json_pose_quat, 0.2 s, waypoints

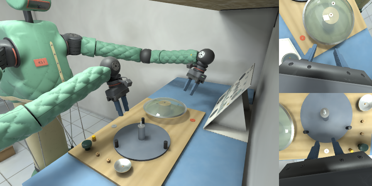R 698 -9 949, 26 1 -97, 8 -100 1, 40. L 885 358 950, -29 -31 -91, -73 69 0, 57. Base. Camera 1123 -538 1325, -49 78 -39, 85 53 -3
{"right": {"position": [0.698, -0.009, 0.949], "rotation": [0.001, -0.991, -0.042, -0.131], "gripper": 0.040}, "left": {"position": [0.885, 0.358, 0.950], "rotation": [0.199, 0.387, -0.896, 0.086], "gripper": 0.057}, "base": [0.000, 0.000, 0.000]}

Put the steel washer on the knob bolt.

{"right": {"position": [0.642, -0.005, 0.940], "rotation": [0.014, -0.982, -0.149, -0.111], "gripper": 0.043}, "base": [0.000, 0.000, -0.001]}
